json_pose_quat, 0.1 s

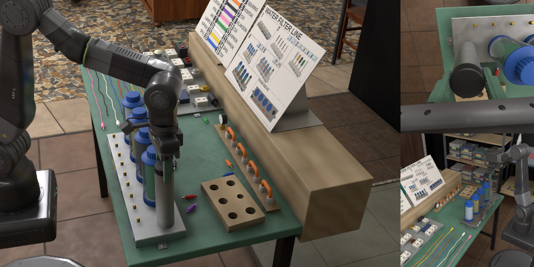R 476 -238 211, -1 0 -100, -12 99 0, 48. Base. Camera 330 -1166 957, 21 80 -56, 97 -23 2
{"arm": {"position": [0.476, -0.238, 0.211], "rotation": [0.003, 0.060, -0.998, 0.000], "gripper": 0.048}, "base": [0.000, 0.000, 0.000]}

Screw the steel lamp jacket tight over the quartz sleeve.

{"arm": {"rotation": [0.001, 0.052, -0.999, 0.004], "gripper": 0.068}}
